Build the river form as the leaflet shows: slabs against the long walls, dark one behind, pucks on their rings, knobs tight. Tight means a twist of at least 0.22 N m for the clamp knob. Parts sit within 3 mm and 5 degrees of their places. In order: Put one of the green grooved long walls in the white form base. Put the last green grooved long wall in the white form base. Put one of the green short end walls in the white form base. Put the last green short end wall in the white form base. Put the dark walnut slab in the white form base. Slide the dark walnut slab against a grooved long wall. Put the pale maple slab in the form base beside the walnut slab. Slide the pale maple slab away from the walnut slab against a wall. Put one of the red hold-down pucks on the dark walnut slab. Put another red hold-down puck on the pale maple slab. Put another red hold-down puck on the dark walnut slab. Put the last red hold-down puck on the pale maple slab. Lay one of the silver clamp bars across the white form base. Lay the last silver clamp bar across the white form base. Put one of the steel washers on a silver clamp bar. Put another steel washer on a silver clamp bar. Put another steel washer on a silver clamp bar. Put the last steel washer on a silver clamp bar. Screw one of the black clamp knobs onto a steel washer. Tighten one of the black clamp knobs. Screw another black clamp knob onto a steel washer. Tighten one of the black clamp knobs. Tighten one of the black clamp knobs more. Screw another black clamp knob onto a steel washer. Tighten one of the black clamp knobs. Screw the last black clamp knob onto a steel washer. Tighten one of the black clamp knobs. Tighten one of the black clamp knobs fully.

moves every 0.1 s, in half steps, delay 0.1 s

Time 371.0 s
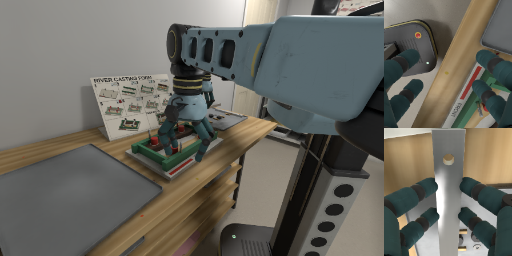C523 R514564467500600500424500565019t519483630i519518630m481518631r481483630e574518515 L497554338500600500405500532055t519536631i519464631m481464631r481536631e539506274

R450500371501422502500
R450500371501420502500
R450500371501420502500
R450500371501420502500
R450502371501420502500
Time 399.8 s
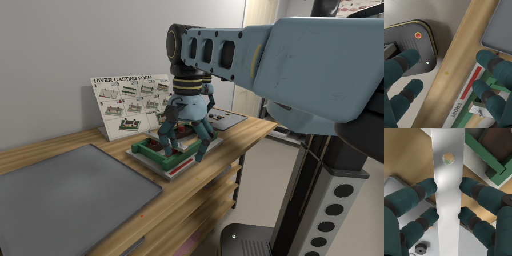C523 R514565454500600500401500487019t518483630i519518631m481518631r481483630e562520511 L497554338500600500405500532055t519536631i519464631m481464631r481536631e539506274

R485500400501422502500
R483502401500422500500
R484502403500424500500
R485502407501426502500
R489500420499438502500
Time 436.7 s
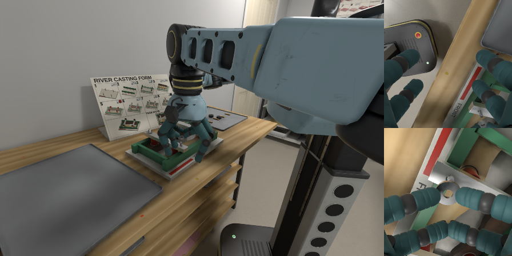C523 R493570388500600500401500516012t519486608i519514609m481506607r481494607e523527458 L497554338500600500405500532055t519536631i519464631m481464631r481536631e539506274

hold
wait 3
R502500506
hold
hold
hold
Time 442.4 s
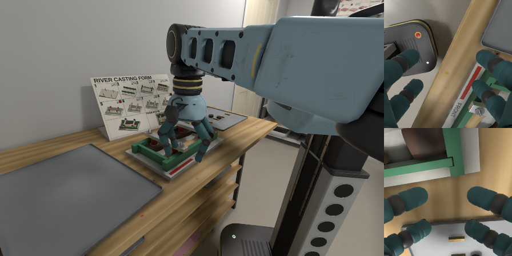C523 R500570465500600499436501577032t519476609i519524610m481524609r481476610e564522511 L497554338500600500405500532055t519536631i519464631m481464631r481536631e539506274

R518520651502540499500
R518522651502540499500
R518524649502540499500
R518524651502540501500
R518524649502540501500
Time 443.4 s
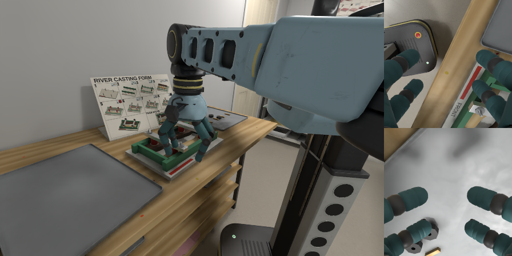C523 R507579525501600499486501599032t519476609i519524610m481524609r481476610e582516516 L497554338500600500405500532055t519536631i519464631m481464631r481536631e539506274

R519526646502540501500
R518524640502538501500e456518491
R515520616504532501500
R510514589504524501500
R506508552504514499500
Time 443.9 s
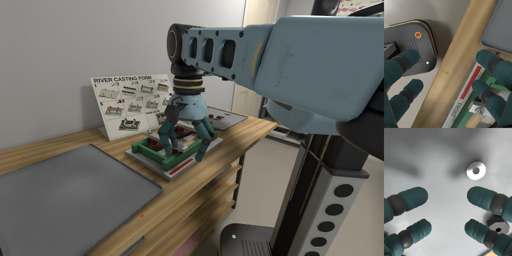C523 R510584553500600499511501599032t519476609i519524610m481524609r481476610e575519515 L497553339500600500405500532055t519536631i519464631m481464631r481536631e539506274

hold
hold
hold
hold
hold
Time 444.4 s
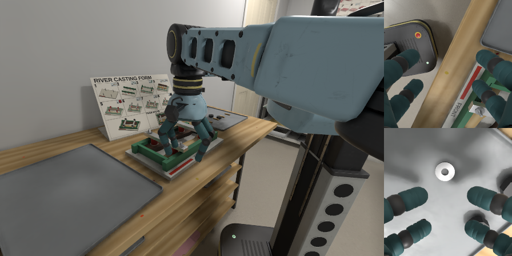C523 R510585558501600500516500599032t519476609i519524610m481524609r481476610e572520514 L497554338500600500405500532055t519536631i519464631m481464631r481536631e539506274

hold
hold
R502498493
hold
R502496493
hold
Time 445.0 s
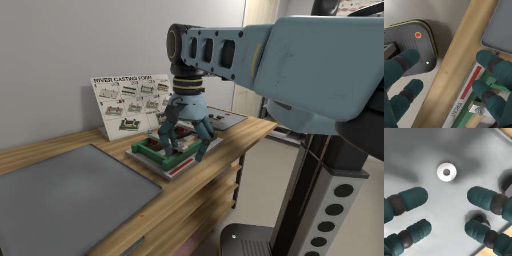C523 R510585557501600500515500599032t519476609i519524610m481524609r481476610e573520514 L497554338500600500405500532055t519536631i519464631m481464631r481536631e539506274

hold
R501498498
hold
R501504498
R501520498
R501538498
R499554498
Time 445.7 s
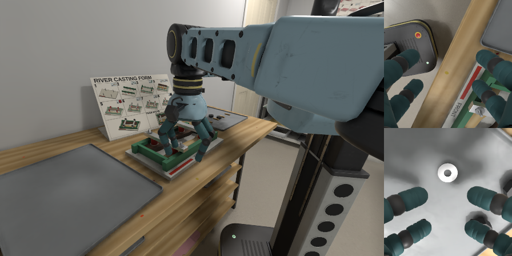C523 R510588557501600500515500599032t519476609i519524610m481524609r481476610e572521514 L497553338500600500405500532055t519536631i519464631m481464631r481536631e539506274

R501560498
R499550498501500502500
R501536498
hold
hold
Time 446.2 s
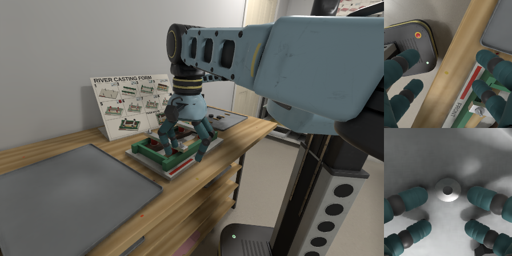C523 R510597557500600500516500599032t519476609i519524609m481524609r481476610e570524513 L497554338500600500405500532055t519536631i519464631m481464631r481536631e539506274

R501502498i500501500
hold
Rt500505500i500495500m500495500r500505500
hold
Rt500505500i500495500r500505500
Rt500505500i500495500m500495500r500505500
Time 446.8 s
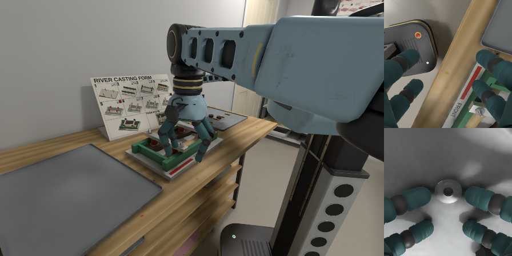C523 R510597557500600500516500599024t519480609i519520609m481520609r481480609e570525512 L497554338500600500405500532055t519536631i519464631m481464631r481536631e539506274

Rt500505500i500495500m500495500r500505500
Rt500505500i500495500r500505500
Rt500505500i500495500m500496500r500505500
Rt500499500i500501500m500496500r500505500
Rm500496500r500505500
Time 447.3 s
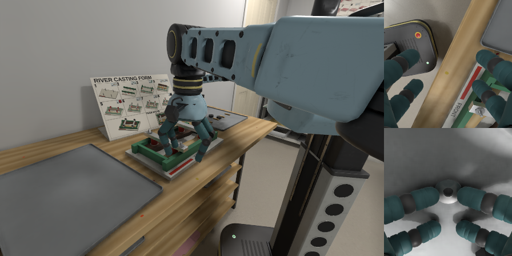C523 R510597557500600500516500599013t519486609i519515609m481514609r481487609e570525513 L497554338500600500405500532055t519536631i519464631m481464631r481536631e539506274

Rm500496500r500505500
Rm500496501r500505501
Rm500496501r500505501
Rm500495501
Rm500495500
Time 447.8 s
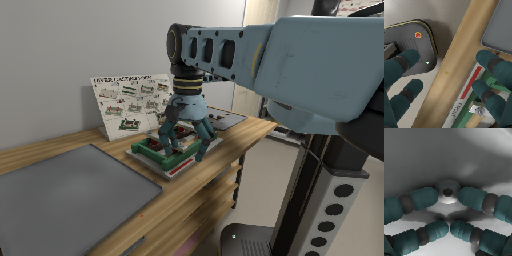C523 R510597557500600500516500599016t519484609i519516609m481508609r481494609e570525512 L497554338500600500405500532055t519536631i519464631m481464631r481536631e539506274

Rt500502499i500497499m500498498r500502498
Rt500504498i500495497m500497496r500505496
Ri500495498m500497497
Rr500504497
Rm500496497r500504497
Rt500503499i500495498m500495497r500505497
Ri500494497m500495496r500505496
hold
Rt500504497i500493496m500493495r500507495
hold
R501498498
R501492498
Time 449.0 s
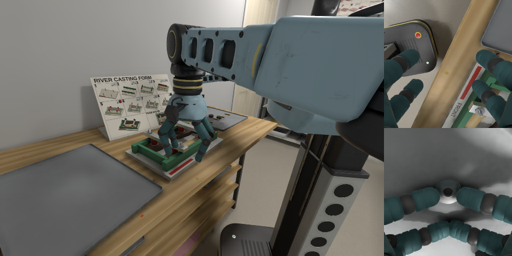C523 R510597557500600500516500599013t519486608i519515608m481507608r481496608e570525513 L497554338500600500405500532055t519536631i519464631m481464631r481536631e539506274

R501486498
R502480499
R504472499
R504462499
R503450497
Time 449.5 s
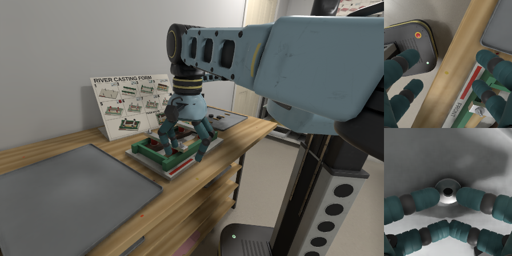C523 R510594557500600500516500599013t519486608i519515608m481507608r481496608e571523513 L497554338500600500405500532055t519536631i519464631m481464631r481536631e539506274

R501446498
R501450498
R501466498
hold
R501492498
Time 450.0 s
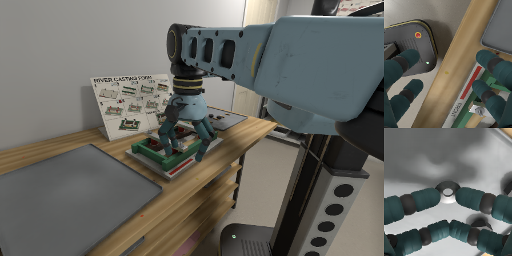C523 R510586557500600500516500599012t519486607i519514608m481507608r481496608e573521514 L497553338500600500405500532055t519536631i519464631m481464631r481536631e539506274

hold
hold
R499494480
R494490456
R489484420500502500500
R482478389
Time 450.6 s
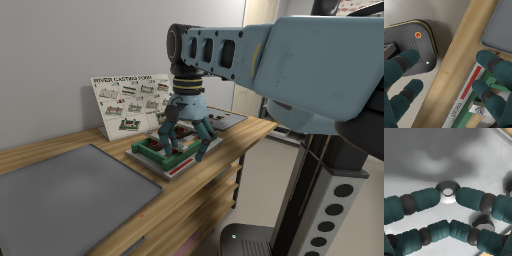C523 R509585554500600500516500599012t519486607i519514608m481507608r481496608e575519515 L497554338500600500405500532055t519536631i519464631m481464631r481536631e539506274

R478474367
R475472355
R476474351
R475474349498502499500
R475472349e481502497
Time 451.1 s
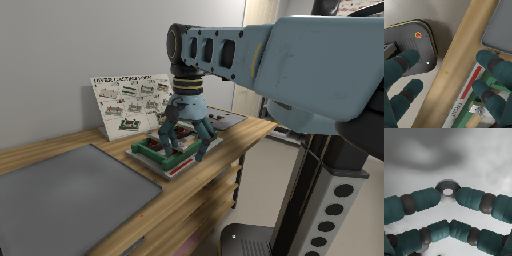C523 R505580531500600501516499599012t519486607i519514608m481507608r481496608e580517516 L497554338500600500405500532055t519536631i519464631m481464631r481536631e539506274

R473472350e467504494
R473472350498502501500
R473472350
R473472350498502501500
R473472350
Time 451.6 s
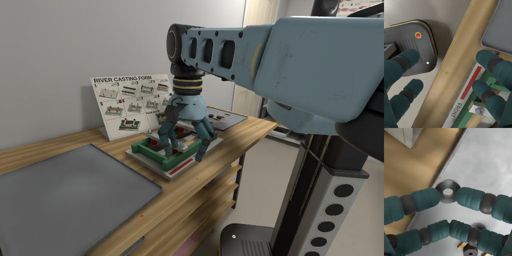C523 R498575499500600501518499598012t519486607i519514608m481507608r481496608e573519514 L497554338500600500405500532055t519536631i519464631m481464631r481536631e539506274

R473474350498502499500
R474476352
R474480352500502500500
R474486352500502500500e409520448
R474494352
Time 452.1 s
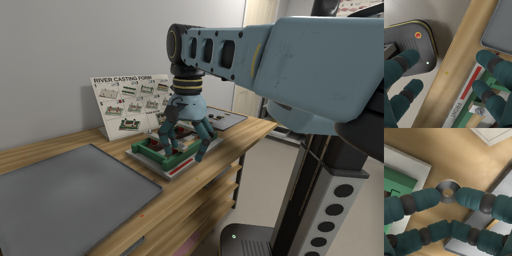C523 R493570469500600500519500598012t519486607i519514608m481507608r481496608e556524507 L497554338500600500405500532055t519536631i519464631m481464631r481536631e539506274

R475498355498502501500
R479500379
R485502409
R494500446
hold
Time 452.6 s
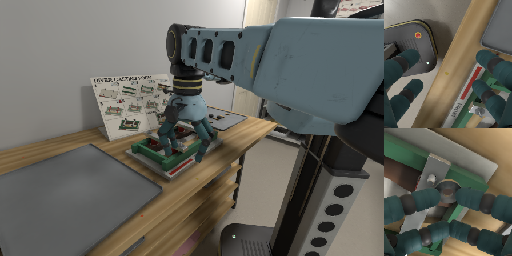C523 R488570445501600500520500598012t519486607i519514608m481507608r481496608e543527496 L497554338500600500405500532055t519536631i519464631m481464631r481536631e539506274

hold
hold
hold
hold
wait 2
R503500503
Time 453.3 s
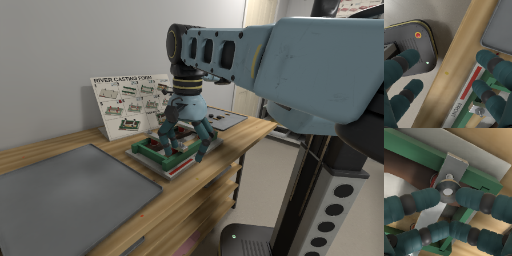C523 R488570443500600500520500598012t519486607i519514608m481507608r481496608e542527495 L497554338500600500405500532055t519536631i519464631m481464631r481536631e539506274

hold
hold
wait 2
R501510502
R501518502t500504499i500493495
R501524502
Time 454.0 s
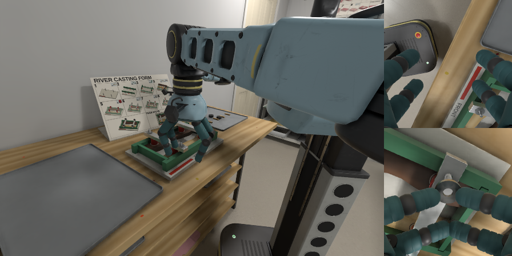C523 R488571443500600500520500598012t519486607i519514608m481507608r481496608e543528496 L497554338500600500405500532055t519536631i519464631m481464631r481536631e539506274

R502524501
R502520499
R502516499
hold
hold
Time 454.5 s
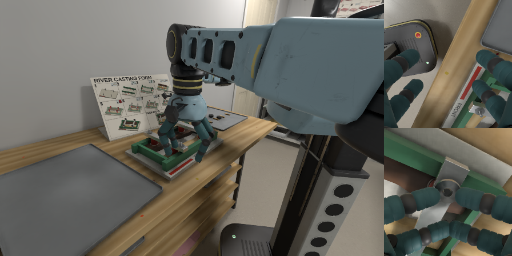C523 R488575443500600500520500598012t519486609i519514608m481507608r481496608e543529496 L497554338500600500405500532055t519536631i519464631m481464631r481536631e539506274

hold
R502500501
Rt500505496i500493496r500507495
hold
R502502501
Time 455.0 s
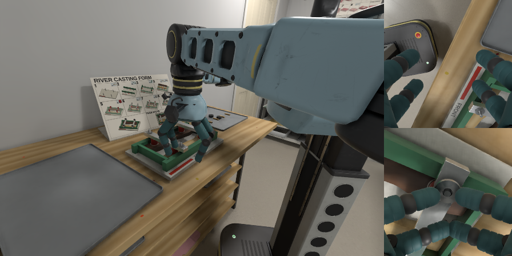C523 R488576443500600500520500598012t519486608i519514608m481507608r481496608e543529496 L497554338500600500405500532055t519536631i519464631m481464631r481536631e539506274

R502508501
R502512501
R502516499
R502514499
hold
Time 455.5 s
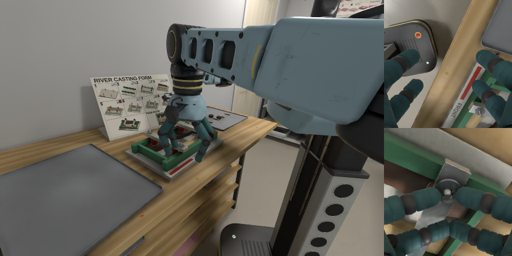C523 R488578443500600500520500598012t519486608i519514608m481507608r481496608e543530495 L497554338500600500405500532055t519536631i519464631m481464631r481536631e539506274

Rt500502499i500496498m500496498r500504498
R502500501t500500501i500500499m500500499r500501500
Rt500498500i500502500m500502500r500498500
Rt500495500i500505500m500504499r500496499
Rt500490500i500510501m500514500r500484499
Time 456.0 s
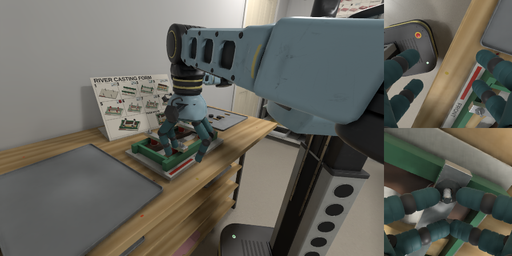C523 R488579443500600500520500598014t519485608i519515608m481509609r481494609e544531495 L497554338500600500405500532055t519536631i519464631m481464631r481536631e539506274

Ri500508500m500514500r500483500
Rm500511501
Ri500502500
Rm500503500r500497500
hold
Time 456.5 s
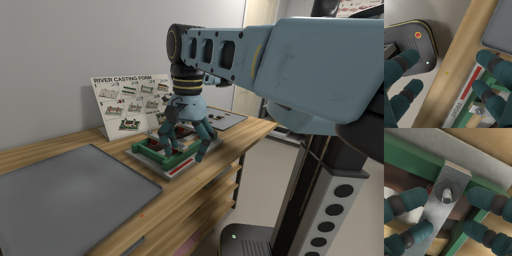C523 R488579443500600500520500598032t519476608i519524609m481524609r481477609e544531496 L497554338500600500405500532055t519536631i519464631m481464631r481536631e539506274

R502494499m500501500
R502488499
R502480499
R502476499
R502472499t500501500i500498500m500498500r500502500
R502470501t500503499i500495498m500495498r500505498
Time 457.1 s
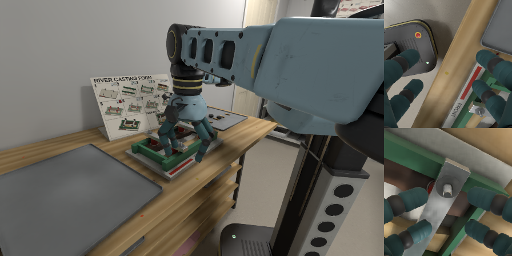C523 R488575443500600500520500598031t519476608i519523609m481524609r481477609e543529496 L497554338500600500405500532055t519536631i519464631m481464631r481536631e539506274

R502458501t500501500i500498499m500498499r500502499
R502440501t500500501i500501501m500500501r500499501e489472499
R502432499
R502440499502500499500i500501501
R502458499m500501500
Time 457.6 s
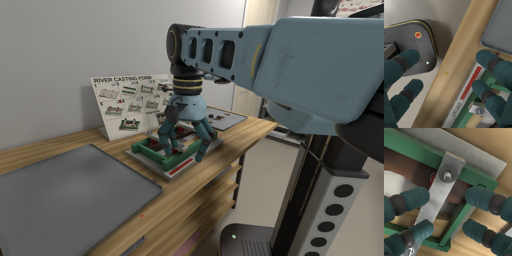C523 R488565443500600500520500598029t519477609i519522609m481522609r481478609e542525496 L497554338500600500405500532055t519536631i519464631m481464631r481536631e539506274

hold
R502490501
hold
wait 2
R502498499
R501498498e498490501
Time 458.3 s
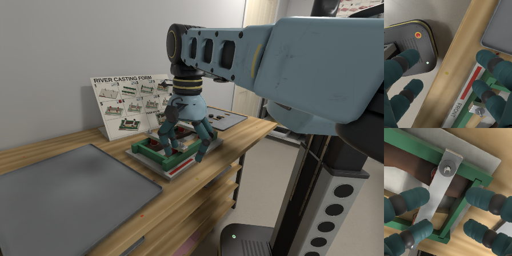C523 R488562443500600500520500598029t519477609i519522609m481523609r481477609e541524495 L497554338500600500405500532055t519536631i519464631m481464631r481536631e539506274

R502498491501496502500e494474500
R501498487501494502500e495450505
R503498489e496426507
R503498497e499414511
R504498507498504499500e506414509 Le500496500
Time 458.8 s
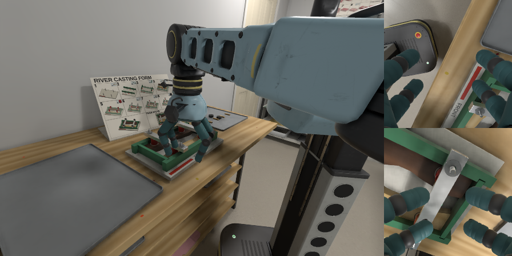C523 R488562441499600501517499598029t519477609i519522609m481523609r481477609e540514496 L497554338500600500405500532055t519536631i519464631m481464631r481536631e539506274

R504498514498506499500e508428506
R502500514e507454504
hold
hold
hold
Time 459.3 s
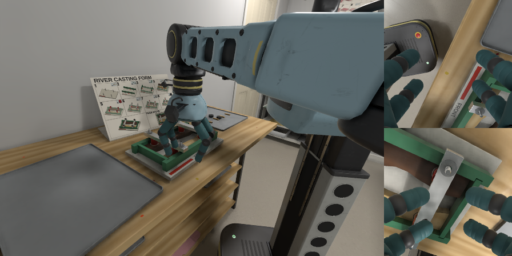C523 R488562443500600500520500598029t519477609i519522609m481523609r481477609e542505497 L497554338500600500405500532055t519536631i519464631m481464631r481536631e539506274

hold
R514502515
R528508534500498500500
R548516563500496500500
R568524591500494500500
R581528608500494500500
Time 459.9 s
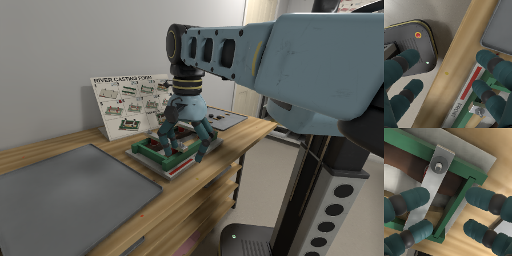C523 R492564449500600500519500598029t519477609i519522609m481523609r481477609e549506504 L497554338500600500405500532055t519536631i519464631m481464631r481536631e539506274

R590530616500494500500
R591532620500494500500
R591532620499494498500
R581534623501492498500
R565534625501492498500
